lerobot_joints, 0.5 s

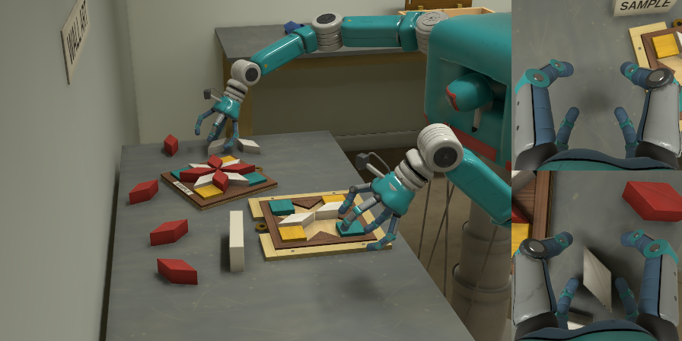R joints 67 66 -78 64 -80 37 -51, 652 -451 43, 56 15 -82, -37 -83 -41, 77, tips 0 -45 123, 45 0 123, 0 45 123, -45 0 123. L joints 39 29 3 97 -139 93 -52, 597 312 136, 58 -27 -77, 20 -87 46, 75, tips 0 45 123, 44 0 123, 0 -44 123, -44 0 123. Torso joints 438. Base. Camera 1152 1270 759, -31 -85 -42, -94 35 -2
{"right_j1.pos": 66.6, "right_j2.pos": 65.5, "right_j3.pos": -78.4, "right_j4.pos": 64.1, "right_j5.pos": -80.3, "right_j6.pos": 37.1, "right_j7.pos": -51.2, "right_grip.pos": 61, "right_thumb_x.pos": 0.0, "right_thumb_y.pos": -45.1, "right_thumb_z.pos": 123.4, "right_index_x.pos": 44.9, "right_index_y.pos": 0.0, "right_index_z.pos": 123.3, "right_middle_x.pos": 0.0, "right_middle_y.pos": 45.4, "right_middle_z.pos": 123.2, "right_ring_x.pos": -45.0, "right_ring_y.pos": 0.0, "right_ring_z.pos": 123.2, "left_j1.pos": 38.7, "left_j2.pos": 29.1, "left_j3.pos": 3.3, "left_j4.pos": 96.7, "left_j5.pos": -139.2, "left_j6.pos": 93.2, "left_j7.pos": -52.3, "left_grip.pos": 60, "left_thumb_x.pos": 0.0, "left_thumb_y.pos": 44.8, "left_thumb_z.pos": 123.4, "left_index_x.pos": 44.1, "left_index_y.pos": 0.0, "left_index_z.pos": 122.9, "left_middle_x.pos": 0.0, "left_middle_y.pos": -44.1, "left_middle_z.pos": 122.9, "left_ring_x.pos": -44.1, "left_ring_y.pos": 0.0, "left_ring_z.pos": 122.9, "t1.pos": 437.6, "forward.pos": 0.0, "left.pos": 0.0, "turn_left.pos": 0.0}

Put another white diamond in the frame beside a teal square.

{"right_j1.pos": 66.5, "right_j2.pos": 65.4, "right_j3.pos": -78.5, "right_j4.pos": 64.0, "right_j5.pos": -80.4, "right_j6.pos": 37.0, "right_j7.pos": -51.1, "right_grip.pos": 52, "right_thumb_x.pos": 0.0, "right_thumb_y.pos": -44.9, "right_thumb_z.pos": 123.4, "right_index_x.pos": 45.2, "right_index_y.pos": 0.0, "right_index_z.pos": 123.3, "right_middle_x.pos": 0.0, "right_middle_y.pos": 33.4, "right_middle_z.pos": 123.2, "right_ring_x.pos": -33.0, "right_ring_y.pos": 0.0, "right_ring_z.pos": 123.2, "left_j1.pos": 38.7, "left_j2.pos": 29.1, "left_j3.pos": 3.3, "left_j4.pos": 96.7, "left_j5.pos": -139.2, "left_j6.pos": 93.2, "left_j7.pos": -52.3, "left_grip.pos": 60, "left_thumb_x.pos": 0.0, "left_thumb_y.pos": 44.7, "left_thumb_z.pos": 123.4, "left_index_x.pos": 44.4, "left_index_y.pos": 0.0, "left_index_z.pos": 122.9, "left_middle_x.pos": 0.0, "left_middle_y.pos": -44.4, "left_middle_z.pos": 122.9, "left_ring_x.pos": -44.4, "left_ring_y.pos": 0.0, "left_ring_z.pos": 122.9, "t1.pos": 437.6, "forward.pos": 0.1, "left.pos": 0.0, "turn_left.pos": 0.0}
